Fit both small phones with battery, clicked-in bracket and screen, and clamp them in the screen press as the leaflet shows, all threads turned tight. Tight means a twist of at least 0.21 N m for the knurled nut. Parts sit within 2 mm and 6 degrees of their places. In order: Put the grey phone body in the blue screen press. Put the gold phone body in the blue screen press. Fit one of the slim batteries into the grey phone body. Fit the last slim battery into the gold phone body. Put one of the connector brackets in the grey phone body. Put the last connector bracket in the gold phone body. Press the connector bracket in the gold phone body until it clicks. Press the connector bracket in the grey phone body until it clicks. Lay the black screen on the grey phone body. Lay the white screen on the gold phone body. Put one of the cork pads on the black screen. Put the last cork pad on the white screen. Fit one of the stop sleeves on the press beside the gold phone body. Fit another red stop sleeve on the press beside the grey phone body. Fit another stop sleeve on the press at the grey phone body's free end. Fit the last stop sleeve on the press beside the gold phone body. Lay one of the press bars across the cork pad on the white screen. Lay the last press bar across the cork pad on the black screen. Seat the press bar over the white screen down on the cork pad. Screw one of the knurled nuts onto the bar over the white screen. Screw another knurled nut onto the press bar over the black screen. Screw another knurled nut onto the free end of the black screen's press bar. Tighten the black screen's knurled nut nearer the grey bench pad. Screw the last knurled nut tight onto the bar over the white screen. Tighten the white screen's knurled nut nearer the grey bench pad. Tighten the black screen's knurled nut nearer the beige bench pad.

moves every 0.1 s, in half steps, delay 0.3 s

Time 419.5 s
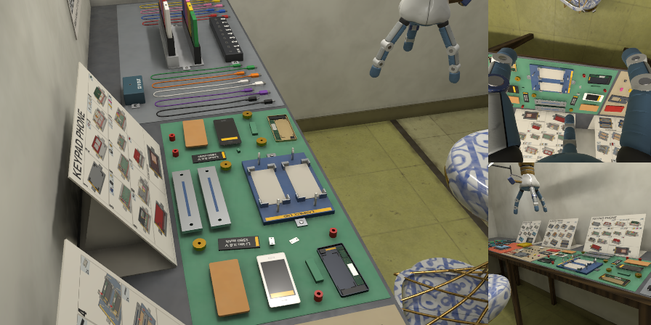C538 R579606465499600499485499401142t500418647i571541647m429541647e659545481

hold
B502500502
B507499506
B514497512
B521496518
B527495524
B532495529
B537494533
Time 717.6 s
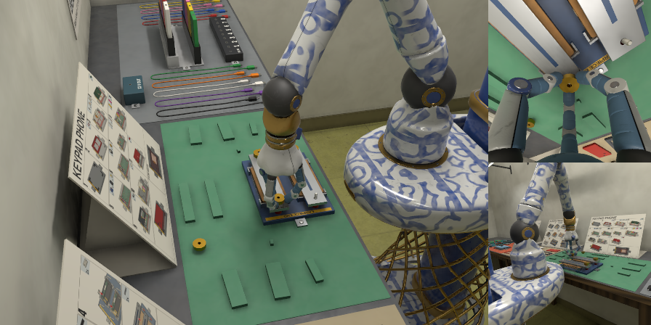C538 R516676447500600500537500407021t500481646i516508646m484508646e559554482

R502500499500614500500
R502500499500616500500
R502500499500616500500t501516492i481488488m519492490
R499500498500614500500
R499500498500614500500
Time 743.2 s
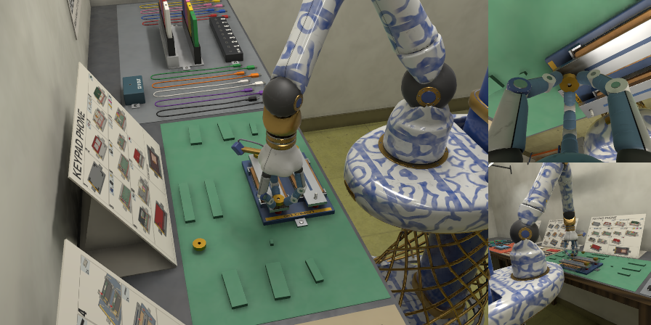C538 R516676447500600500578500563022t500481646i517510647m485509646e554557492

R502498499502610499500t500515493i480489488m516490490
R501498497502610499500t500516493i479489488m517489490
R499498498503610501500
R500498500501610502500
R502498499500610500500
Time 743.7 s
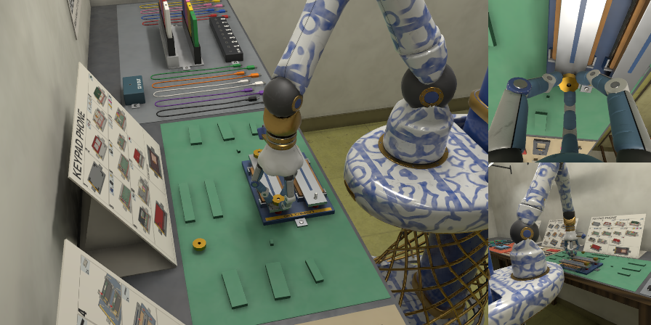C538 R516676447500600500594500467021t500480646i516509646m485509645e558555484

R502498499500610500500
R500498500502610499500
R500498500502610499500
R500498500500610500500
R500498500501610502500
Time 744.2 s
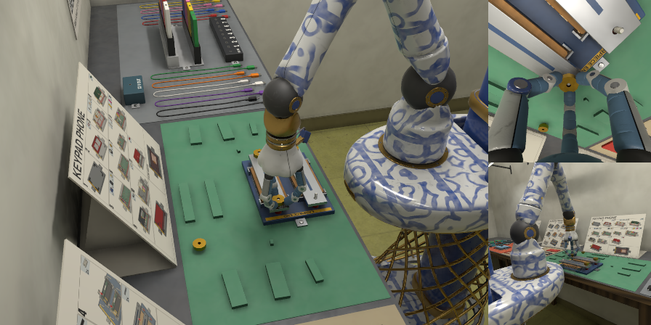C538 R516676447500600500517500402021t500480646i515509646m485509646e561554478

R500498500501610502500
R500498500500610500500
R500498500500610500500
R500498500501610502500
R500498500501610502500
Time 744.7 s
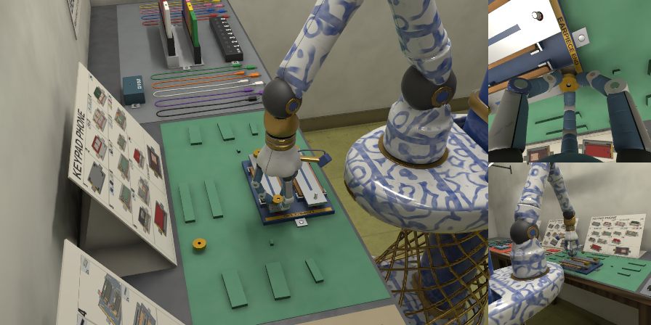C538 R515676447500600500423500436021t500481646i515510646m485509646e563553473

R500498500500610500500
R500498500500610500500
R500498500501610502500
R500496500501612502500
R500496500500610500500
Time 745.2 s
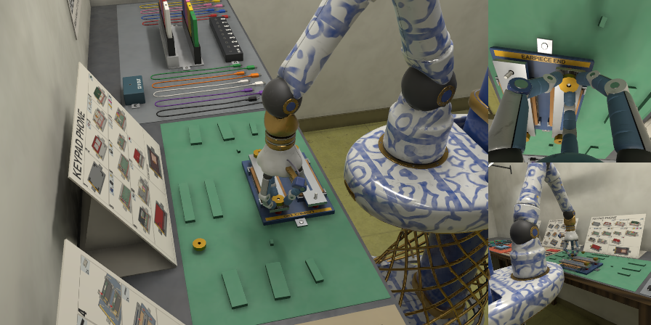C538 R515676447500600500407500536021t500481646i515510646m485509646e565553468

R500498500500610500500
R500496500501610502500t500516492m516487489
R500496500503610501500
R500498500503602501500i479491488m515485489
R500498500501564502500t500513494i481493491m511485492
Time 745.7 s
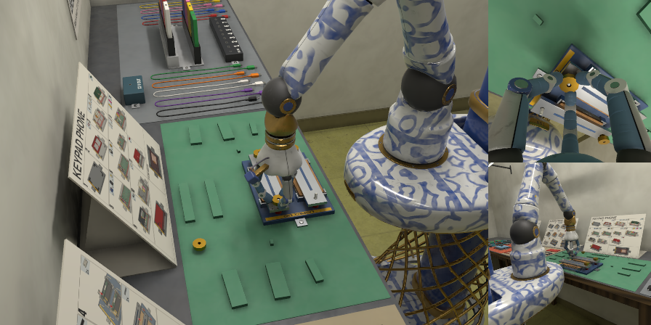C538 R516676447500600499486501599021t500481646i516508646m486511646e568554463

R500496500500522500500t500514493i479493489m512483490
R500496500500504500500t500515492i477493488m513481489
Ri477494487m512481489
R500498500500508500500t500518490i474492484m516478486
R500498500500550500500t500526485i466487476m524474478
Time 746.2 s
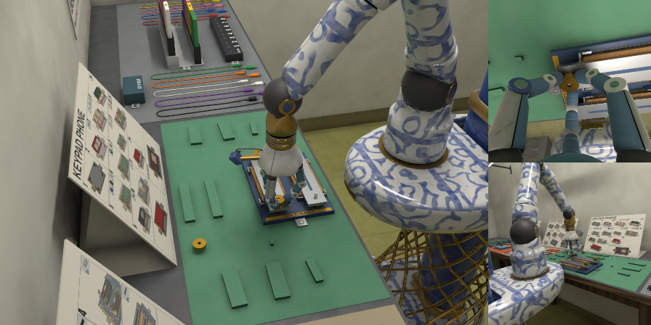C538 R516676447501600500544500590021t500481646i517507646m487512646e569554460

R501496502501588502500t500527484i465487475m526473476
R500496500501566502500
Rm524473476
hold
Ri465488476m523471476
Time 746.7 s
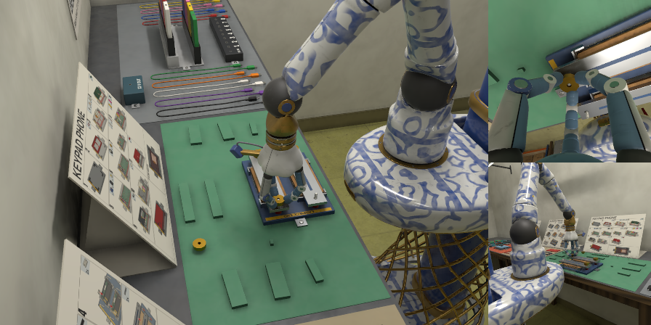C538 R516676447500600500576500565020t500481646i516507646m488512645e571554458

Rt500521488i472490483m522478481
Rt500507497i490497496m507492496
Rt500499500i501500500m499500500
Rt500499500m499500500
Rt500498500i501501500m498500500
Ri501501499
Rt500495500i505504500m494501500
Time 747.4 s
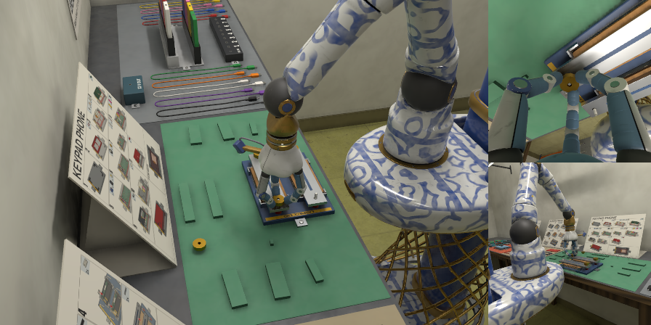C538 R516676447500600500578500562024t500480646i518508647m487514646e571554458

Rt500494500i505505500m491501500
Rm491500500
Rt500498500m495499500
hold
R501498502
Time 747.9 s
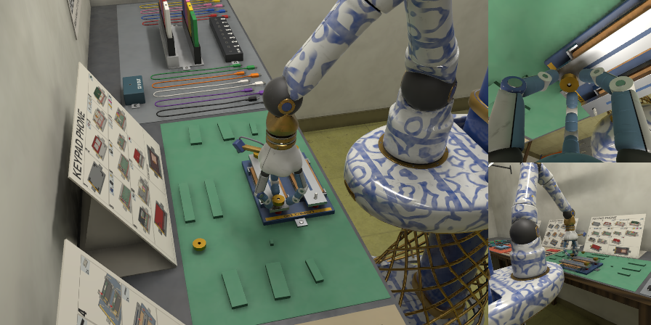C538 R516676447500600500579500562037t500473646i523512646m479515646e571554458

R501492502
R499476506500496500500
R497464517500488500500
R488472544499464498500
R482484571499440498500
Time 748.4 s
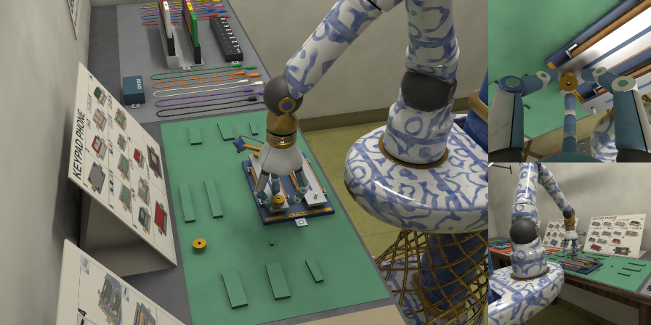C538 R516673447500600500578500563039t500473646i523513646m477514646e572553459

R477492589500424500500
R476496599500414500500
R474500603500412500500
R476502602500414500500
R480512587502426499500
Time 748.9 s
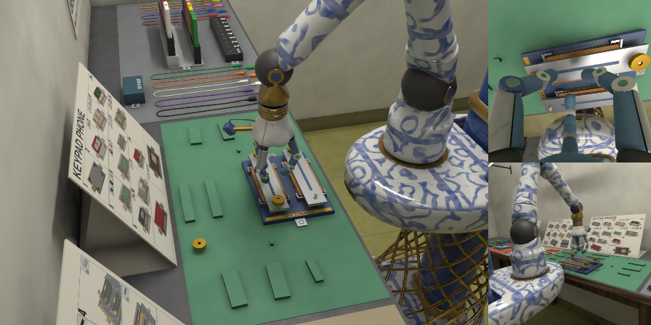C538 R511669467500600499530501595039t500473646i524513646m477514646e570551470

R484524568502442499500
R490532540500464500500
R497530517500484500500
R499518503
hold
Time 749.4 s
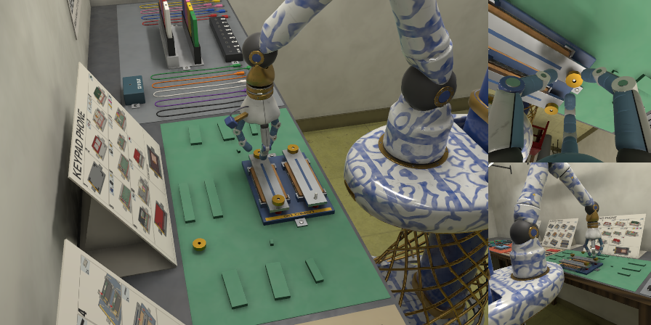C538 R506674488500600499470501595039t500473646i524513646m477514646e561553477

hold
hold
Rt500504500i496498500m503497500
hold
Rt500504500i496498500m503497500
Rt500504500i496498500m504498500
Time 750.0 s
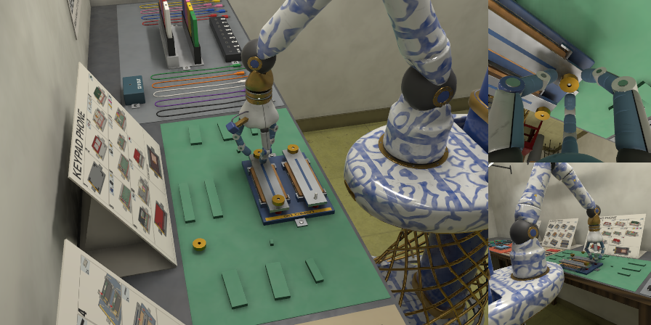C538 R505676489500600500468500595039t500473646i523513646m477514646e560554477

Rt500504500i496498500m504498500
Rt500504500i496498500m504498500
Rt500504500i498499500m504498500
Rt500501500m501500500
Rt500510495i486492492m513492493
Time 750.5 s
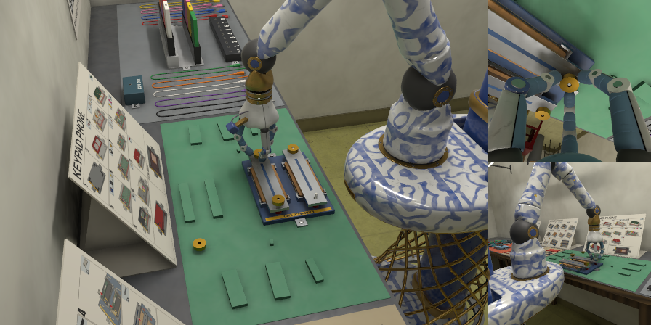C538 R505676489500600500468500595026t500479646i518510647m482510646e560554477

Rt500520489i474485483m525486483
Rm524486484
hold
R500498500501528502500
R501498502501574502500
R500498500501606502500i476487485
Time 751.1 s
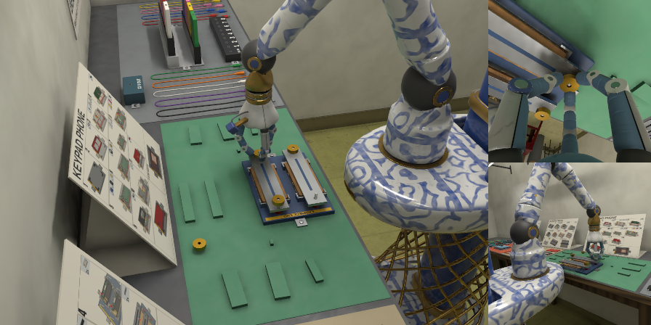C538 R505676489500600500468500595021t500482646i516509646m484509646e560554477

R500498500500616500500m520484486
R500498500500590500500t500520489i473488483m521482484
R498498501502542499500t500519490i474490484m518481486
Rt500521488i470489481m520479483
R498498501501502502500t500524486i468488478m523477480
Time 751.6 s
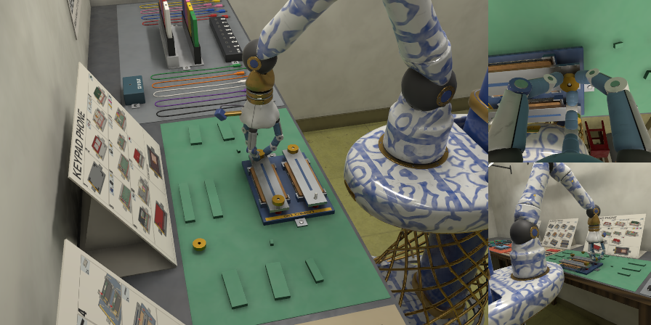C538 R506676489500600499550501586020t500482646i517507646m488512645e559555472

Rt500526484i465486475m525475477
R498498501500500500500
R500498500500526500500i465486475m525474476
R501498502500574500500
R501498502500580500500i465487475m524473477
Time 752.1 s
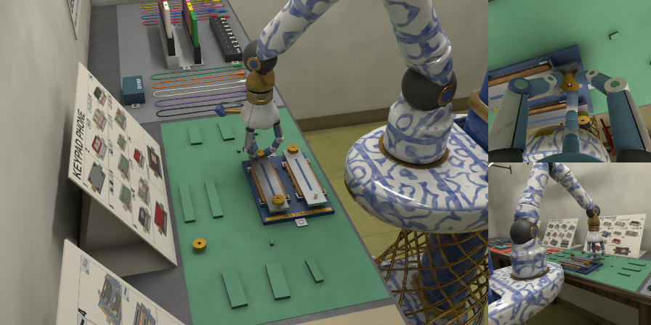C538 R506676489500600500555500584020t500482646i517507646m487512645e559555471

R498498501502542499500
hold
Rm523472477
hold
R501498502501528502500t501526484i465488475m522471476
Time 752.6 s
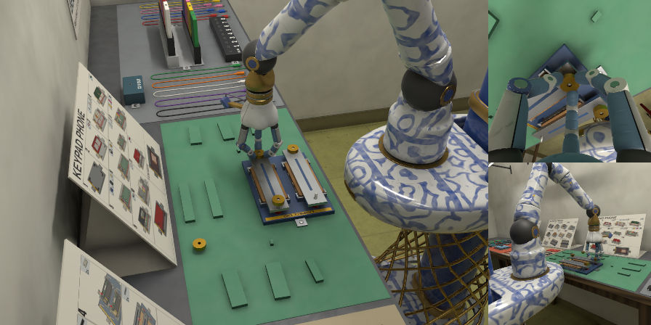C538 R506676489500600500585500552020t500482646i516507646m488512645e559556468

R501498502501576502500
R499496503500580500500
R499498503500542500500t501527484i465488476m521470477
R499498503500514500500
hold
Rt501527484i465489476m520468477
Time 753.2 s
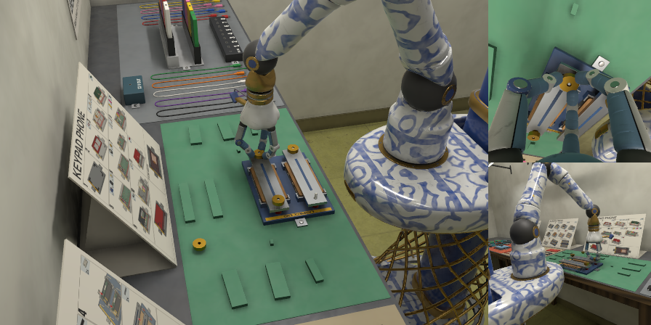C538 R506676489500600500599500513020t500481646i516507646m489513645e559557464

R499496503502528499500e501500497
R501498502502576499500e498510475
R499498503501582502500t501527484i466490477m519467477e498518456
R499496503500546500500t501528483m518466476
Rt501529482i470494480m520463474
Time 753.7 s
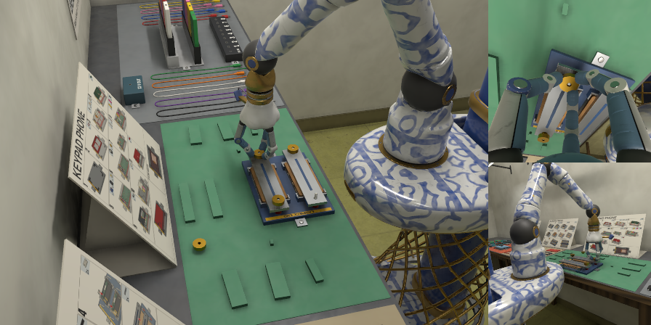C538 R506676488500600500600500495020t500481646i516507646m489512645e559558462

Rt501529482i471495481
Rt501528483m519462474
Rt501515493i486495492m514478488
Rt500501500i499500500m501500500
Rt500499500i500501500m499500500
R498498497t500498500i500501500m498500500
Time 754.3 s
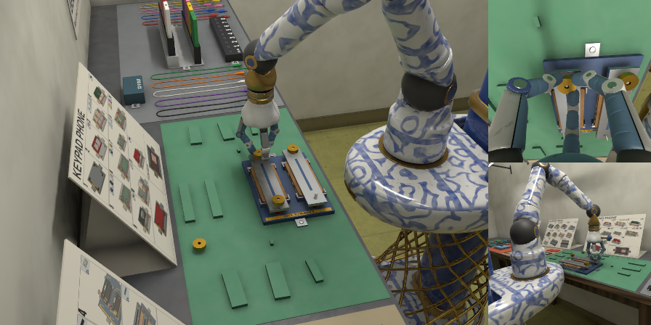C538 R506676489501600500594499466018t500481646i513505644m488514645e558560458

Ri499501499m497499500
Rt500498500i500501499m497499500
Rt500494500i506506499m492500500
Ri507508500m491499500
Ri507508500m493499500
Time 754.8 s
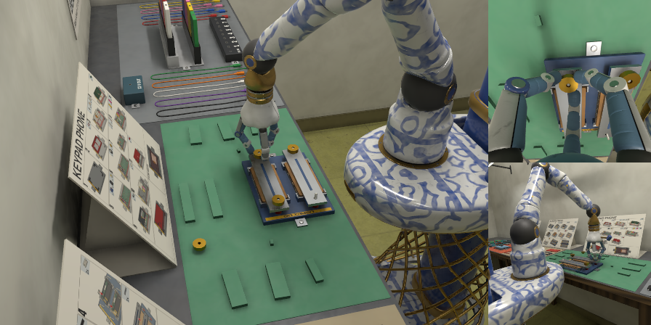C538 R506676489500600500594500465025t500478646i517506646m486516646e558560458

Ri503504501m496498500
R500498500i501501501
R500496500e503502491
R499486498500496500500e509500485
R496470493500488500500e518494488
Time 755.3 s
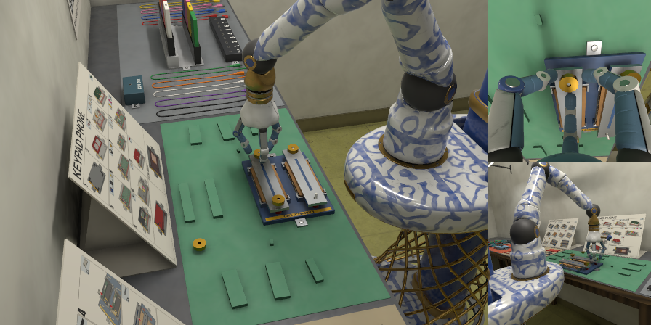C538 R506676489500600500594500466039t500473646i524514646m477514646e559560458

R491466482500468500500
R485476467500444500500
R478488455500424500500
R474496450500414500500
R472500447499408498500
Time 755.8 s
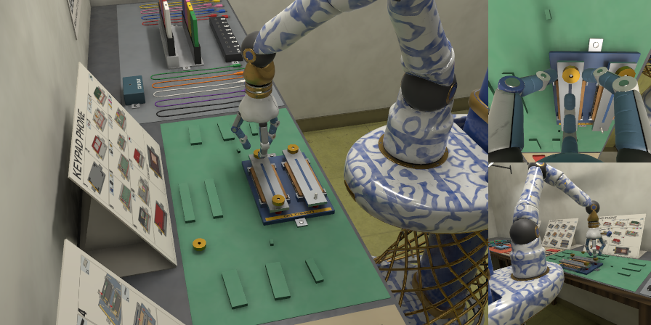C538 R504670486500600500599500483039t500473646i524514646m476514646e563558457

R474500445499408498500
R474500445497408499500
R474500445497408499500
R475500447498408501500
R474500445498408501500
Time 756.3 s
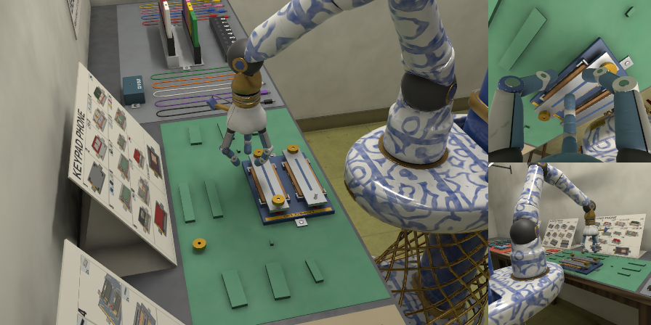C538 R497669471501600500577499563039t500472646i524514646m476514646e561559458

R474498445499408498500
R474500445499406498500
R475500447497406499500
R475500447497408499500
R474500445498408501500
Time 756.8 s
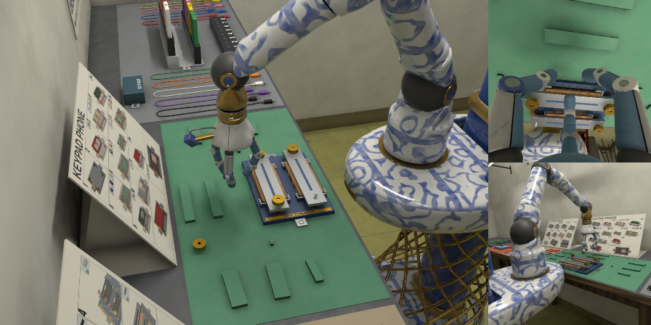C538 R490669456501600501498499600039t500472646i524514646m476514646e556561458

R473500444498406501500
R473500444499406498500
R472502447499408498500
R475504447497408499500
R474508445498408501500
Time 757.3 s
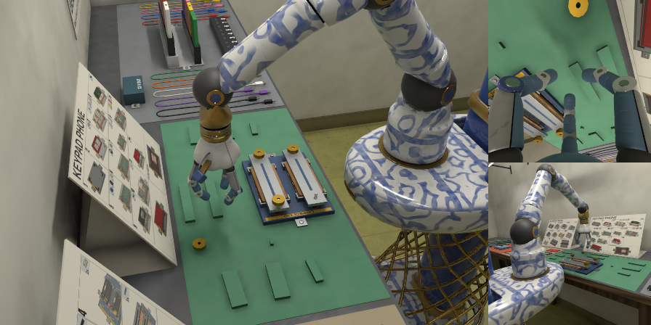C538 R483669440500600500420500561039t500472646i524514646m476514646e550566457

R476520449498414501500
R479532457500426500500
R485536469500444500500
R493536483497470499500
R498528494498488501500
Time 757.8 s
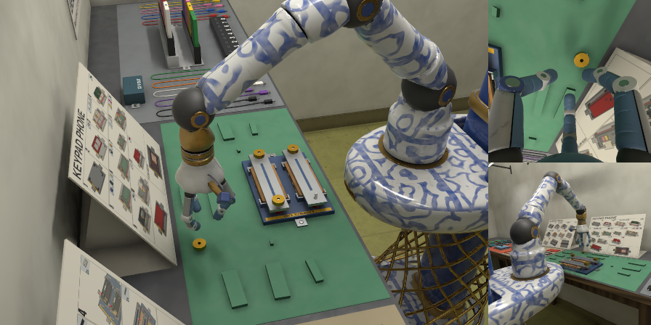C538 R476672426500600500402500480039t500472646i524514646m476514646e541575455

R499512498
R500502500500500500500
hold
hold
R502508499
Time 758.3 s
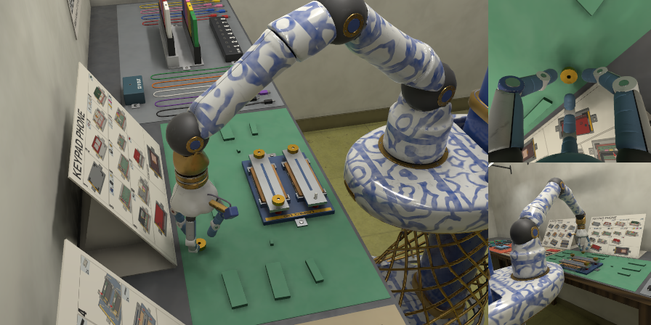C538 R474679422500600500408500460039t500472646i524514646m476514646e538578454

R502516499
R500520500
R501518502
R501516502
R500512500
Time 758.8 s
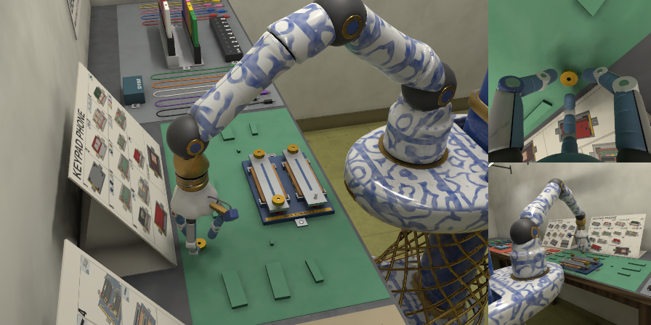C538 R474682422500600500408500460039t500472646i524514646m476514646e538579453

hold
hold
hold
hold
Rt500502500i498499500m501499500
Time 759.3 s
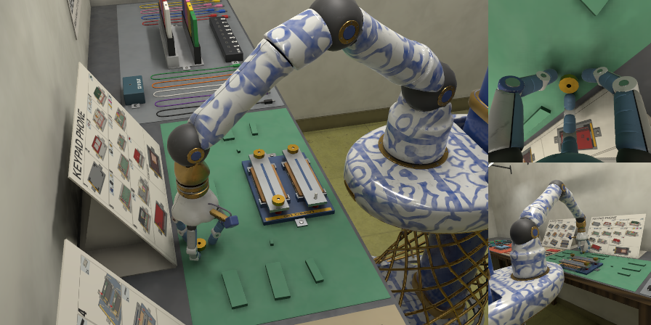C538 R474685422500600500408500460039t500473646i524514646m476514646e537581453

Rt500504500i496498500m503498500
Ri496498500
Rt500504500i496498500m503498500
Rt500504500i496498500m503498500
Rt500504500i496498500m503498500
Rt500504500i496498500m503498500
Rt500504500i496497500m503498500
Rt500499500i500499500m504498500
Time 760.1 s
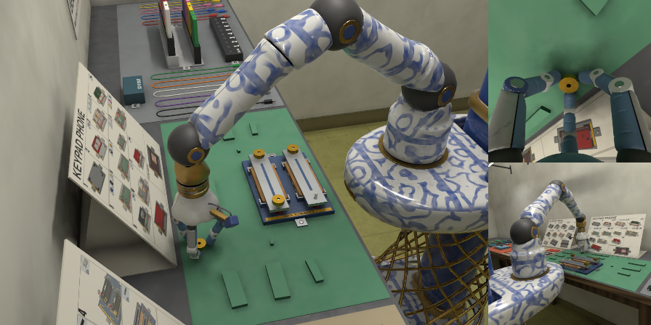C538 R474685422500600500408500460028t500479646i519511646m480511646e537580453

Rt500503498i495497497m504498498
Rt500508496i489494494m510495495
Rt500509496m509495495
Rt500508497
hold
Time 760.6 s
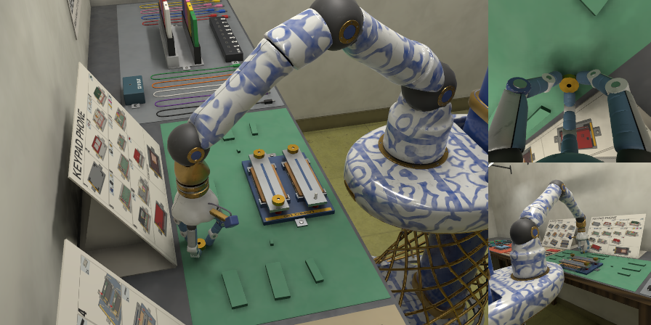C538 R474685422500600500408500460023t500480646i516509646m483510646e537580453

hold
R500496500
R500490500
R503476501500496500500
R508460505500488500500
R522448512500464500500
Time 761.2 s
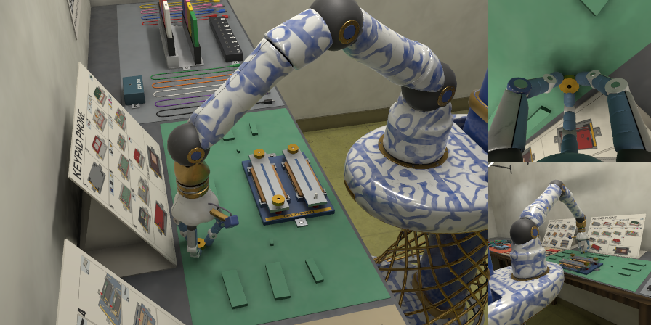C538 R474684422500600500408500460022t500481646i516509646m483510646e537580453

R535444517499440498500
R548454521499422498500m510494495
R554468527499412498500t500509496i488493494m512493494
R556480528501406497500t500510496i487493493m513492493
R556488528502406499500i486492493m514492493
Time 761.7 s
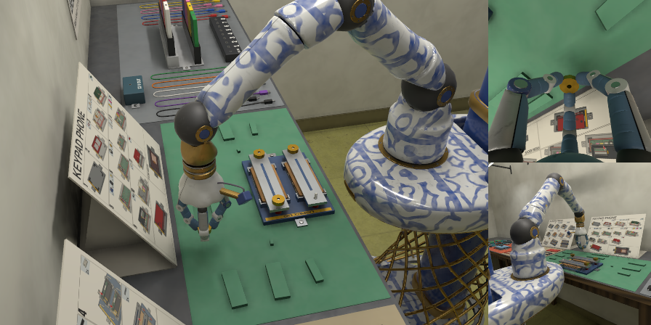C538 R480672425500600500427499431022t500481646i516509646m483510646e544569461

R558494527500406500500
R558496527499404498500
R558498527501404497500
R556498528501406497500
R556498528501406497500
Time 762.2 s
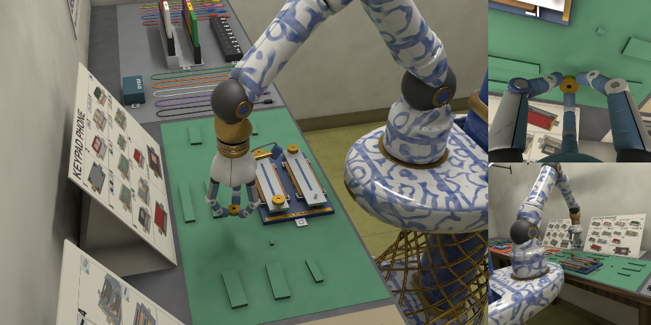C538 R496668433499600499509499400021t500481646i515509646m483509646e553559472

R556500528499406498500
R558500527499406498500
R558498527500404500500
R556498528500404500500
R556498528499406498500
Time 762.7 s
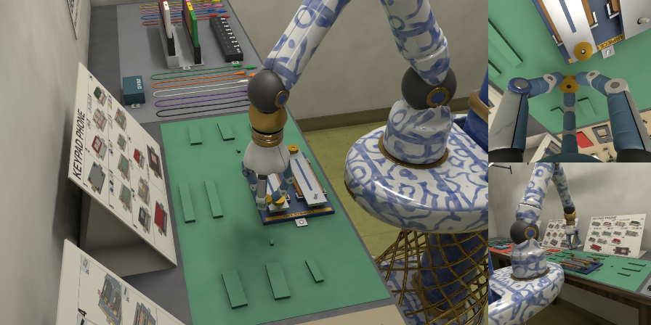C538 R512668440500600499584500446021t500481646i515509646m483509646e562553480

R556498528501406497500
R552498525502410499500
R541500519500432500500e531490511
R528502513499454498500i487493493m514492492e504498531
R521502510501464497500e485506550
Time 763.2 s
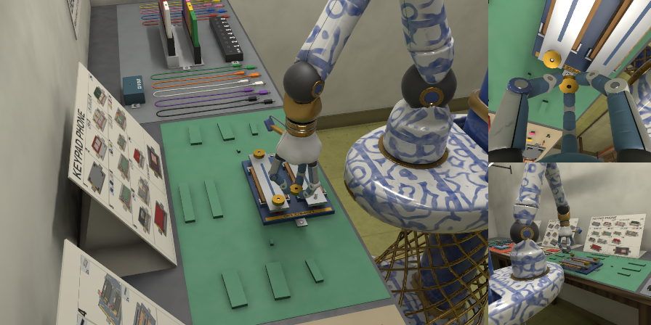C538 R528668448500600500594500534021t500481646i515509646m483509646e575548484

R518502510499466498500e482510557
R517508508497470499500t500509496i489495495m511493494e479510545
R516516506499476498500t500508497i491496496m510494495e478510529
R508512502500486500500t500507497m509494496e485506514
Ri492496496
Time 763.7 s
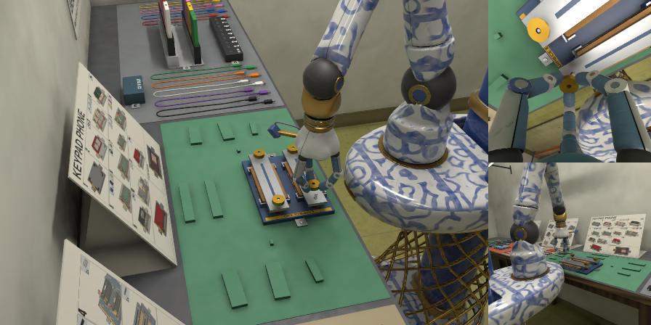C538 R535669452500600500572500570021t500481646i515509646m483509646e573549496

hold
hold
R498502501
R497504502m511495495e488506510
R497508502e480510513
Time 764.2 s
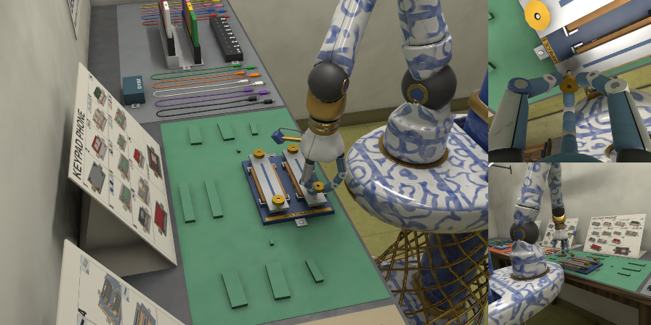C538 R537671452500600500565500576022t500481646i515510646m482509646e571550497

R498512501e478510510
R502514499e480510506
R502514499e480510506
R500512500e483508507
R500508500e486506507
